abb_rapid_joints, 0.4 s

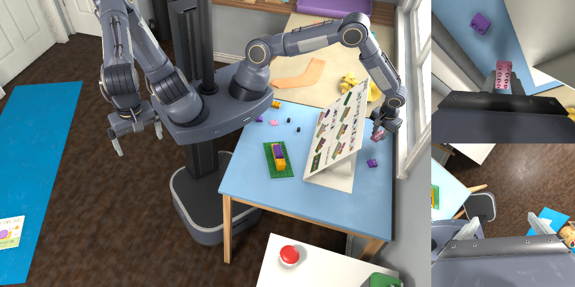R joints 9 -10 -11 102 -21 81 -17, 300 -400 1182, 0 0 -100, 0 -100 0, 110. L joints 29 53 -18 72 -8 41 -116, 470 544 834, 0 8 -100, -99 -12 -1, 31. Torso joints 588. Base. Camera 956 -507 1886, -58 31 -75, 50 86 -3
T_ROB_R: MoveAbsJ [8.8,-9.5,-11.0,102.1,-20.9,80.9,-17.5], vmax, fine, tool0;
T_ROB_R: g_MoveTo 110.0;
T_ROB_L: MoveAbsJ [29.2,53.3,-17.7,71.7,-8.0,41.0,-115.6], vmax, fine, tool0;
T_ROB_L: g_MoveTo 30.6;
Set_torso [588.3];
Set_base [0.0,0.0,0.0];

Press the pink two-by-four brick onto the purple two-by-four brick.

T_ROB_R: MoveAbsJ [8.8,-9.5,-11.0,102.0,-20.9,81.0,-17.5], vmax, fine, tool0;
T_ROB_L: MoveAbsJ [20.3,43.0,-21.7,72.1,-5.6,54.1,-106.2], vmax, fine, tool0;
T_ROB_L: g_MoveTo 0.0;
Set_base [0.3,0.1,0.0];
